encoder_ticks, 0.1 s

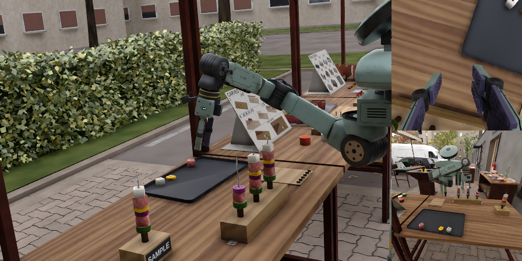R joints 20 112 -64 94 -78 105 64, 670 259 1039, 24 8 -97, 26 -97 -2, 45. Torso joints 561. Base. Camera -79 1475 1437, 52 -82 -24, -86 -51 -9
2280,3322,1316,3119,1159,3244,2781,45,561,0,0,2048

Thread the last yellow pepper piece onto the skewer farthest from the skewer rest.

2309,3300,1279,3091,1125,3228,2770,45,561,0,0,2048
